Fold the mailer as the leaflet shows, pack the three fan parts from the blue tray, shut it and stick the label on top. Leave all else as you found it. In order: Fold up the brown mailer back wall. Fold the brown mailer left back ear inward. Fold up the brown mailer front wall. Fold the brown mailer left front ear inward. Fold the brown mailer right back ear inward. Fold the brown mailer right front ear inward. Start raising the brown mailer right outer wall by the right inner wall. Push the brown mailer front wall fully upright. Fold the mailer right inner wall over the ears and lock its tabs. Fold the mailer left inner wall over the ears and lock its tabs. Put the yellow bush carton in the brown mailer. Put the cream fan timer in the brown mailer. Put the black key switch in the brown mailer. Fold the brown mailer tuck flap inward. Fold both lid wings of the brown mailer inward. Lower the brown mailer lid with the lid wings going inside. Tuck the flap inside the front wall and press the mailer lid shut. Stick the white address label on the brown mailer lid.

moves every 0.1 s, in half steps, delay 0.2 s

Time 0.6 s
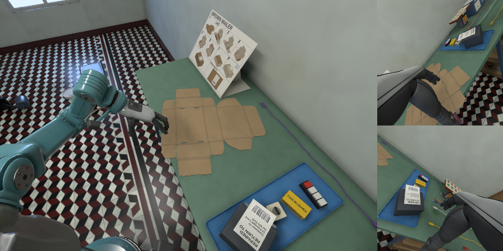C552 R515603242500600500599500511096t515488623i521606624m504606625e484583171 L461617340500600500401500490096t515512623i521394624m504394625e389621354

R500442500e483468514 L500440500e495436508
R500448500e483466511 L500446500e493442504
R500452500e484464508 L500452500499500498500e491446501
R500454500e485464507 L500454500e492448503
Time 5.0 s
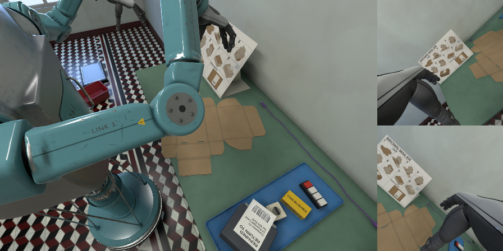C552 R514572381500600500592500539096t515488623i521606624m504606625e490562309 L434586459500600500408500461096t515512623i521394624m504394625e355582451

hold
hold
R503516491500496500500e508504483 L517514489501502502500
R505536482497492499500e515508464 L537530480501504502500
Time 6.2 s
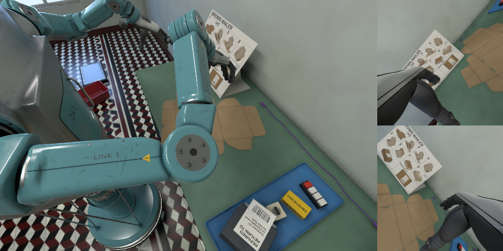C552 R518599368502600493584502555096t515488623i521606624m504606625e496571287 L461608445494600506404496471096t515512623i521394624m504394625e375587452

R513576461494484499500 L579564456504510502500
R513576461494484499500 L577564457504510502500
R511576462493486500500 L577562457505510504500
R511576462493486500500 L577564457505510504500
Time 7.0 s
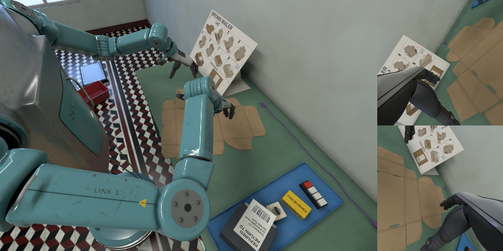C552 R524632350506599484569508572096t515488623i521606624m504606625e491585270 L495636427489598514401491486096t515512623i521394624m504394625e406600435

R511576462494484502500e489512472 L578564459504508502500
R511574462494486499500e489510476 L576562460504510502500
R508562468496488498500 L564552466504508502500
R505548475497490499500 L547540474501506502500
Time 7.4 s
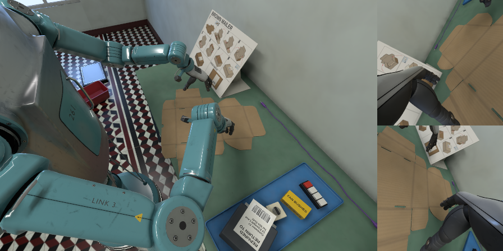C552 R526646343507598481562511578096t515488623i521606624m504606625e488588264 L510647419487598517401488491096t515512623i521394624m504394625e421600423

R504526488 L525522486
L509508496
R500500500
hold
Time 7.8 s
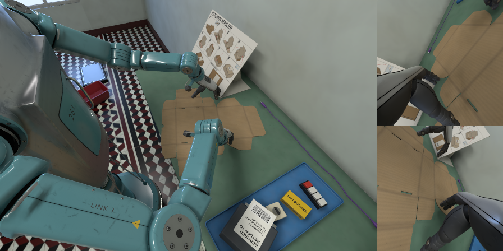C552 R527653340508598480559512580096t515488623i521606624m504606625e487590262 L516653416486597518401487494096t515512623i521394624m504394625e427598417

hold
hold
R503512501 L503512501
R504526499 L504526499
R504530499 L504530499
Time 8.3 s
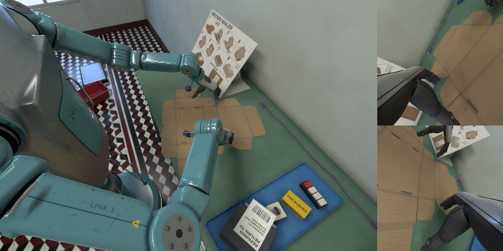C552 R527654340508598480559512580096t515488623i521606624m504606625e487590262 L516654416487597518401488494096t515512623i521394624m504394625e427598416

R503526501 L502528499
R500522500 L502522499
R500518500 L500518500
R500510500
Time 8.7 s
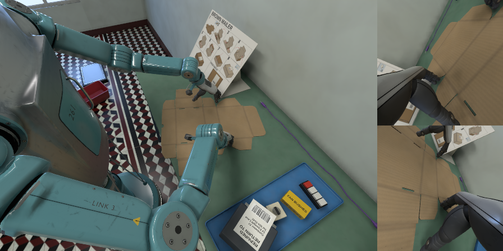C552 R528660340508598480559512580096t515488623i521606624m504606625e486592264 L517659416487597518401488494096t515512623i521394624m504395625e428598414

R500506500498500501500 L498508501
hold
Lm500498500
hold
R493504497 L490506499m501497500
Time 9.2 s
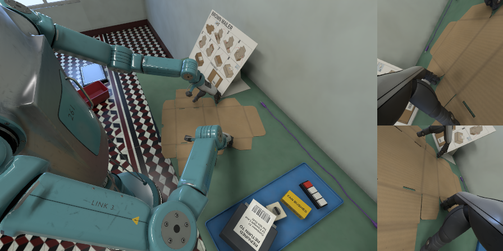C552 R528660340509598480559511580096t515488623i521606624m504606625e486592264 L517660416488598518401489494096t515512623i521394624m504395625e428599414

R481500493m501502500 L478502495
R470500486498498501500 L462500489499496503500
R464500478498494501500 L448500479499494503500
R465500475498492501500 L442500473501492502500
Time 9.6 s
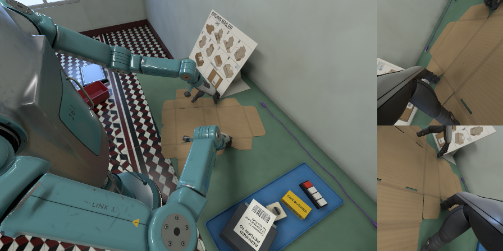C552 R525660339509598480558511580096t515488623i521606624m504608625e485593261 L513660414488598518401489493096t515512623i521394624m504391625e424601416

R469500475498490501500m500499501 L443500471501490502500m500502501
R477500479498488501500 L448502472499488503500
R484500482500486500500m500498500 L449500473499488503500m500502500
R487502484501486502500m500498500 L452502474501486502500e470518505
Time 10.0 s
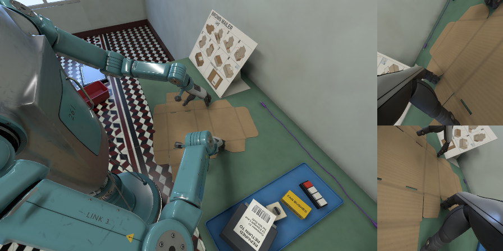C552 R519659334510597480553512584096t515488623i521606624m504608625e483592255 L502659409486597517402488486096t515512623i521394624m504392625e415608418

R490502485501486502500m500498500 L456502476500486500500
R495500489498486501500 L460500478498486501500
R499500491498488501500 L464500481499486503500
R500500493500488500500 L470500484501488502500i500501500
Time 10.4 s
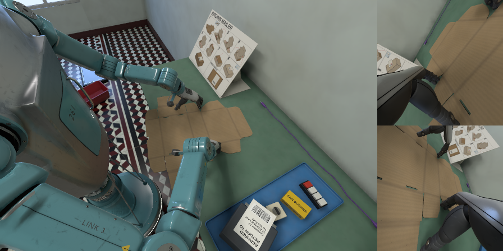C552 R517659331512597481543512590096t515488623i521606624m504606625e483591250 L491659403484598515404488475096t515512623i521394624m504394625e409612418

R499502496500488500500 L473502484500490500500
R501500497500488500500 L473502484500488500500
R502500496500490500500 L474500486498488501500
R502500496500490500500e508486497 L476500485499490503500
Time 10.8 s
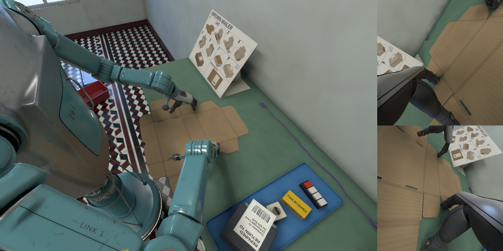C552 R517659330514597483535512593096t515488623i521606624m504606625e483589249 L486660400483597514406488467096t515512623i521394624m504394625e405614416

R502500496498490501500m500501500e507486500 L477500486501490502500i501501501
R501500497498492501500 L481500489500492500500
hold
R500502500 L497502499
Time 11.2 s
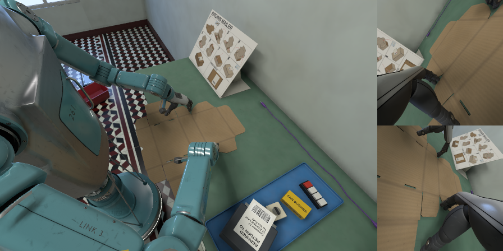C552 R517659329515597483529512595096t515488623i521606624m504606625e484587248 L481659397482598513409488461096t515512623i522394624m504394625e403616415

Li500502500
hold
R500500500500500500500
Li499501501e496510483
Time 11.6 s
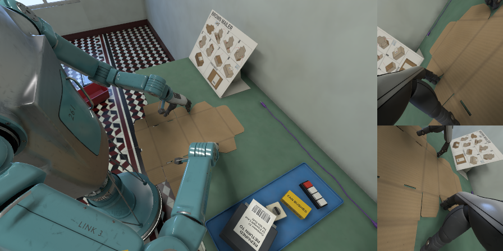C552 R517659329515597483529512595096t515488623i521606624m504606625e484587248 L481659397482598513409488461096t515512623i522395624m504394625e402616415

Li499501500m499499500e490520466
Li499502500e488522455
Li500502500e490516466
Li500503501
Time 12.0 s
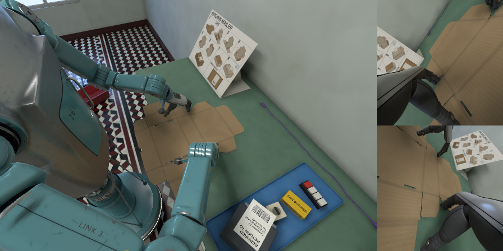C552 R517659329515597483529512595096t515488623i521606624m504607625e484587248 L481659397482598512409488461096t515512623i521396624m504393625e401619409

Li500504501
Li500506502
Li500507502
Li500507502
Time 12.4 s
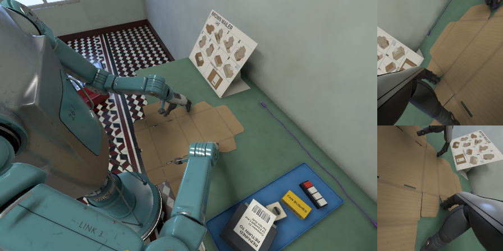C552 R517659329515597483529512595096t515488623i521606624m504607625e484587248 L481659397482598513409488461096t515512623i521398625m504393625e400620407

Li500507502
Li500506501
R500498500t500502501i500497501m500497500 L500500500i501506501
R501480502t500508501i500492501m500491500 L501480504i501506501e509492513
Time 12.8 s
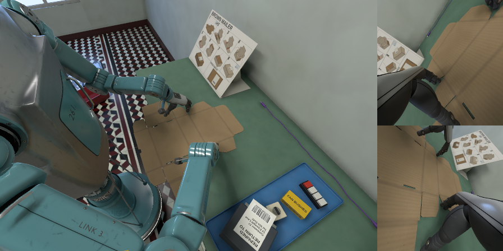C552 R517659329515597483529512595096t515488623i521606624m504606625e484587248 L482659397482598513409488461096t515512623i520402626m504393625e400620407

R499460503501498497500t500512501i500489501m500488500 L502462511500504500500i501504501e511488524
R480462506502490492500t500513501i500487500m500488500 L503464527497516495500i500494499
R455478508504484483500i500489500m500488500 L496478538493526490500i500489498
R437494510505480478500i500488500m500488500 L490490547493532485500i500489497
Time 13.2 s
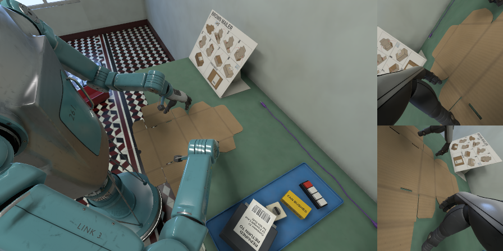C552 R515653330519597485525510596076t515501627i521592625m504593625e485585247 L482653401485598513406490468096t515512623i521403626m504393625e400618412

R430502510507478474500t500503498i500489500m500488500 L489494550492536484500
R427506509507476474500t500507499i500495500m500495500 L491496549492536484500
R427506509507476474500t500510500i500497500m500496500 L491494549492534484500
R428506511506476472500t500503500i500496500 L490496547492534484500m501500500
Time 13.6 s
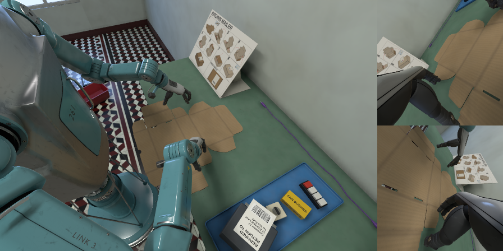C552 R503653332536593493513503599060t515506624i521581625m504581625e480589242 L481652410497599510401498490096t515512623i521398626m504393625e389615425

R428506511506476472500t500510500i500490499m500494499 L489496550492536484500
R428506511507476474500t500503500i501500500m500499500 L491498551493536485500
R430506510505476475500t500507500i500498500m500498500 L489498550493536485500
R429506508505476475500t500499500i500505500m500502500e470526494 L491496549490536485500
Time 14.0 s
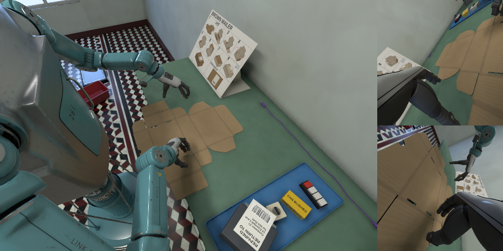C552 R487654335555583506493497600046t515515625i521576625m504578625e473596238 L479651421512599503402511518096t515512623i521399626m504393625e380608436

R430506510507476474500e468524495 L491496549490536485500
R430508510507476474500i500503500e465526494 L492496550492534484500
R432508509506478472500e463526495 L491496549493534485500
R438506507505480475500e466524496 L492496543491532487500
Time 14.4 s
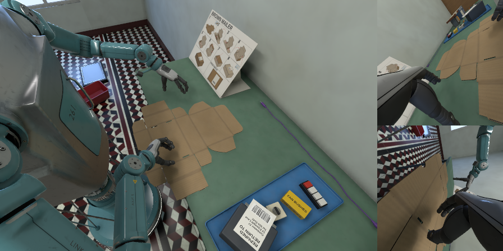C552 R474655337566573518478496597049t515515625i521579625m504579625e466601237 L477650430521598494410522538096t515512623i521399626m505393625e376598445

R448504508506482480500 L495496537492528488500
R469504504502488489500 L497498521496516491500
L500498507499506496500
hold
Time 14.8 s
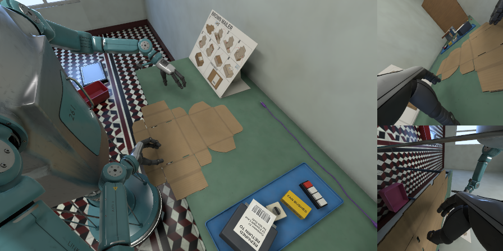C552 R463655339573562529465496594050t515515625i521579625m504579625e460605236 L476650437528595486421531553096t515512623i521399626m505393625e377598446

hold
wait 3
R502500499
hold
hold
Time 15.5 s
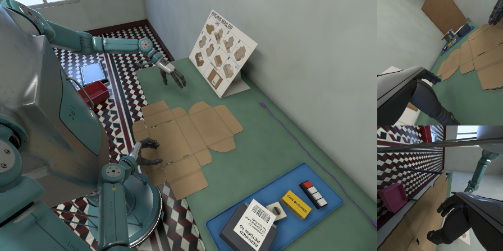C552 R464655339573562529465496594050t515515625i521579625m504579625e460605236 L476650437528595486421531553096t515512623i521399626m505393625e377598446

hold
Lt505497501i500494498
Lt532478502i501487495m500492499
Lt556448490i503472485m500479495
Lt553421470i505468479m500465486
Lt518411454i505471476m500468484
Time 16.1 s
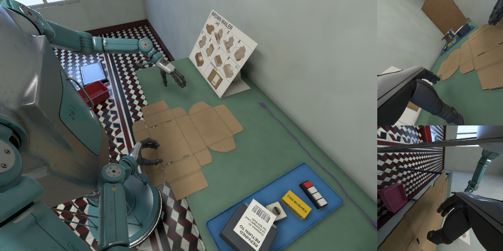C552 R464655339573562529465497594050t515515625i521579625m504579625e460605236 L476650437528595486421531553086t561480621i523379617m504378623e377598446

Lt485431460i503483484m500476483
hold
Lt488488492m500494493
Lt493495498i500497496
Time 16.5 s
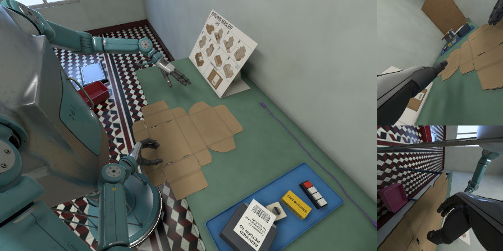C552 R464655339573562529465497594050t515515625i521579625m504579625e460605236 L476650437528595486421531553030t560399576i526360601m504348604e377598446

R501508497 L499510498
R500522493500496500500 L496530498
R499528491500494500500 L492548495500498500500t498499500
R497526492 L491558497
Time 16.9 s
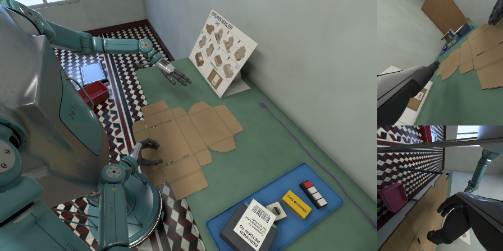C552 R464657338573562530464496593050t515515625i521579625m504579625e460605236 L476652437528595486421531553029t556397575i526360601m504347602e378599445

R499522496 L489562498500498500500
R499518498 L491564497500498500500t501500500
R500518500500500500500 L496560491
R500514500 L505552482
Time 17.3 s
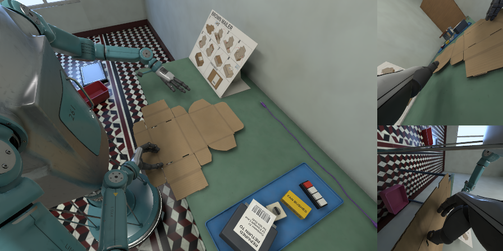C552 R464662337572562531463496593050t515515625i521580625m504579625e458605235 L474665436528595486420531552028t556396575i526360601m504347602e378604440

R500510500 L521536467500502500500
L542518447500506500500t498499500
L557506434501508502500
L561502429501508502500
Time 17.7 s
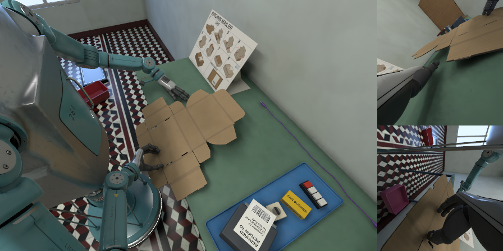C552 R463664337572562532463496593050t515515625i521579625m504579625e457606235 L478673429528595485421531553029t557397575i526360601m504347602e384609435

Ri501500500 L561502429500508500500t500500499
L558502429500508500500t501500500e561502472
R500496500 L552502437500508500500e553500475
R503490501 L538500456500506500500e541500478
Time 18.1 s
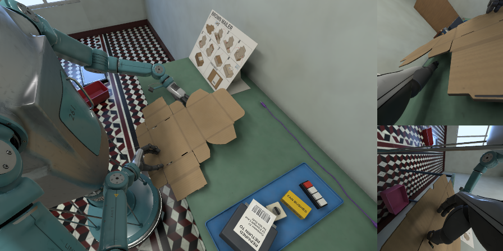C552 R464664337572562532463496593050t515515625i521579625m504579625e457606235 L491673414526595484424530558028t555396574i526360601m504347602e396610429

R504482502 L521500474t499500500e523500485
R508472505501500497500 L510498489e510498493
R520468509499504491500 Le502500499
R543470515497508481500
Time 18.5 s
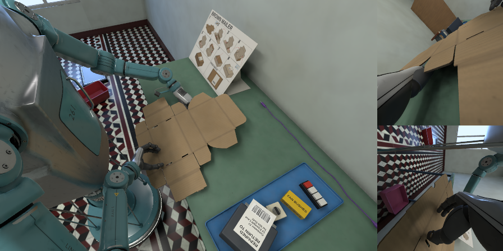C552 R465659338573561531463497593050t515514625i522579625m504579625e459605235 L497673408526595483426530560028t555396574i526360601m504347602e402610426

R557478522497510478500i499500500
R555496522498508482500
R541512516498506489500
R523522509499502496500e505508516
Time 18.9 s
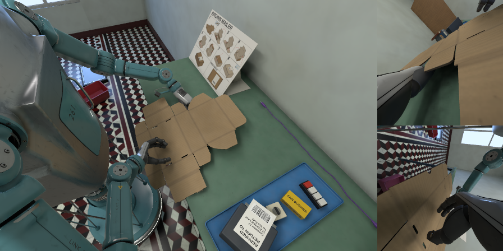C552 R475656341581552526468502595050t515514625i521579625m504579625e461606239 L497673408526595483426530560028t555396574i526360601m504347602e402610426

R507526503e501506509
R500528500 Lt501500500m500500501
R501526497i502501501
Ri502502501 Lt499499500
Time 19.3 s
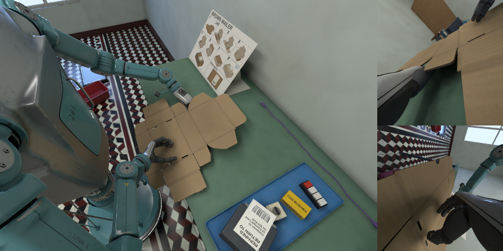C552 R477659343583549526469502595049t515514625i518577625m504579625e461608241 L496674408526595483426530560029t556396574i526360601m504346602e402610426

R502518496i504503501 Lt499500500i501497496
Ri505504501 Li501496495m500500499
Ri506505501 Lt499500500m500499499
Lt500499500i500496494m500500499
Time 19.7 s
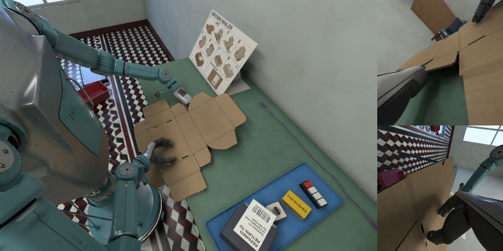C552 R477660343583549527468501595048t515514625i518576625m504579625e460608241 L496674408526595483426530560028t556396574i527359601m504347603e402610426

Ri506506501 Lt499499500i500496494
Ri507506501 Lt501500500i500496494
Ri507507501 L502496499500502500500i500496494
Ri506507501 L495482496500508500500t499500500i501497493
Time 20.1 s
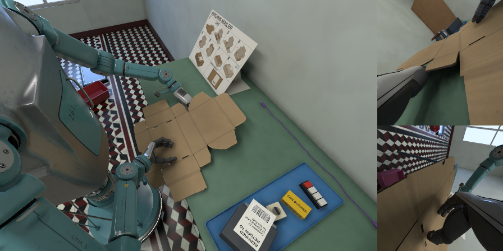C552 R477660343583549527468501595048t515514625i519577625m504579625e460608241 L496674408526595483426531560029t555396574i527357598m504347602e402610426

Ri507508501 L490466492500516500500t499500500i501497493
L484456487500528500500t502501500i501497492
Ri507509501 L479454483500536500500i501496493
Ri508509501 L474460479500538500500t503501500i500499497
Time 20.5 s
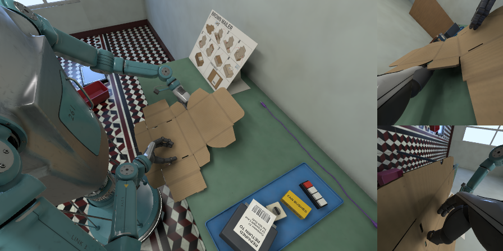C552 R477659343583549527468500595048t515514625i519576625m504579625e460608241 L494667406523595479436531570030t553396575i527354590m504347602e402608428

Ri508510501 L466474474500538500500t503501499i500501501
Ri509510501 L462490470500534500500i499502505
Ri509511501 L457504471501528497500i499502506
L453516476505518492500t504500498
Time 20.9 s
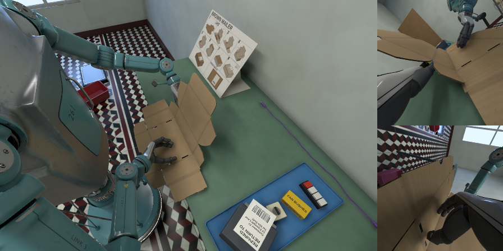C552 R477660343583549527468501595049t515514625i522579625m504579625e460608241 L488662401518595475453531583031t551396576i527353590m504347602e402606431

L452528481511506488500t505501499i500502504
L461530487511500488500i500502503
Ri506509501 L471526492511498491500t506502500
L482522498510498493500t507502501
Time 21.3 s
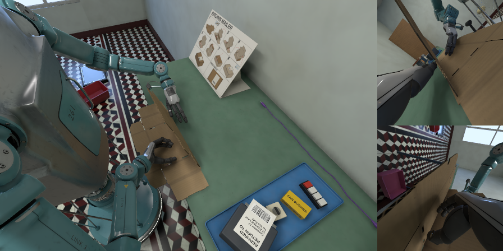C552 R477659343583549527468501595050t515514625i522579625m504579625e460608241 L479665396523595478461529587028t550394573i527356596m504347602e393609432

L487518499507498496500
Ri505509500 Lt506503502
L499510503t510505502
L513498506496504505500t511506503
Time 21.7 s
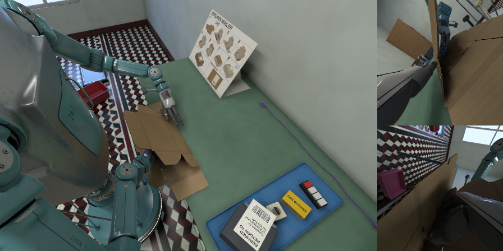C552 R477659343583549527468501595049t515514625i522579626m504579625e460608241 L476667396526595482460528587027t550393572i527356597m504347602e389610432

L529486512490504511500t511506503
R503518498i505509500 L546476520490500514500t509505503
L552474526492494513500t507504501e557478499
L551486527495482508500e538484499
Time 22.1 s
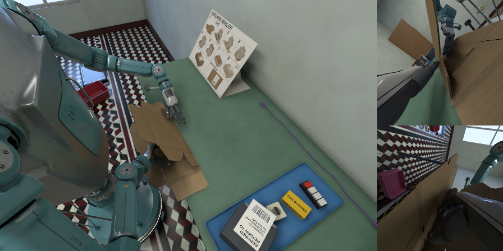C552 R477660343583549527468501595050t515514625i522580625m504579625e460608241 L483664398519595475459530586032t560399576i527356597m504347602e397608431

Ri504509501 L546500530498472504500
L540508529500468500500t501500499
L534510526500470500500t499499499
L520510516500482500500t494496499
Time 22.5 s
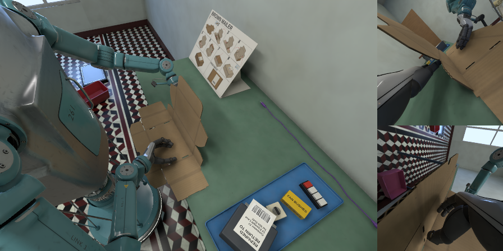C552 R477660342583549527468501595050t515514625i521580625m504579625e460608241 L491663403520595477445531577034t564401575i527356597m504347602e403606431

Lt493496499
L503502501
Ri505508500 Lt497499500
hold
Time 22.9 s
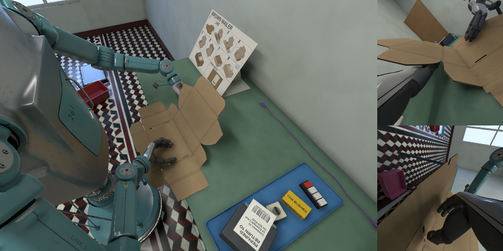C552 R477660342583549527468501595050t515514625i521580625m504579625e460608241 L493664405522595478439531573030t556396574i527356597m504347602e403607430

Lt499500500
Ri505508501
L503502501
hold
hold
L503502501
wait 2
Ri506508501 L490502518500496500500
